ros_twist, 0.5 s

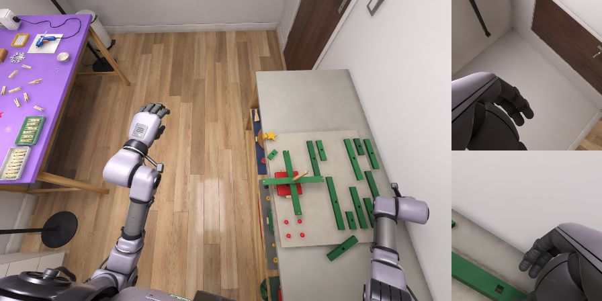R 452 -656 76, 13 4 -99, 28 -96 -1, 36, tips 15 21 124, 23 73 126, 5 73 125, -11 40 66, -27 38 59. L 478 295 345, 69 8 -72, -73 12 -67, 42, tips 15 -18 124, 23 -76 125, 5 -75 125, -13 -76 122, -34 -76 109. Base. Head 13 69. Camera 214 13 882, 35 8 -93, 23 -97 0

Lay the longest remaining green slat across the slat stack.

right_twist: {linear: {x: 0.002, y: -0.002, z: -0.030}, angular: {x: 0.00, y: 0.00, z: 0.00}}
right_gripper: {position: 0.036}
right_thumb: {thumb_x: 0.000, thumb_y: 0.000, thumb_z: 0.000}
right_index: {index_x: 0.000, index_y: 0.000, index_z: 0.000}
right_middle: {middle_x: 0.000, middle_y: 0.000, middle_z: 0.000}
right_ring: {ring_x: 0.000, ring_y: 0.000, ring_z: 0.000}
right_little: {little_x: 0.000, little_y: 0.000, little_z: 0.000}
left_twist: {linear: {x: 0.000, y: 0.000, z: 0.000}, angular: {x: 0.00, y: 0.00, z: 0.00}}
left_gripper: {position: 0.042}
left_thumb: {thumb_x: 0.000, thumb_y: 0.000, thumb_z: 0.000}
left_index: {index_x: 0.000, index_y: 0.000, index_z: 0.000}
left_middle: {middle_x: 0.000, middle_y: 0.000, middle_z: 0.000}
left_ring: {ring_x: 0.000, ring_y: 0.000, ring_z: 0.000}
left_little: {little_x: 0.000, little_y: 0.000, little_z: 0.000}
cmd_vel: {linear: {x: 0.000, y: 0.000}, angular: {z: 0.000}}
head: {pan: 0.00, tilt: 0.00}
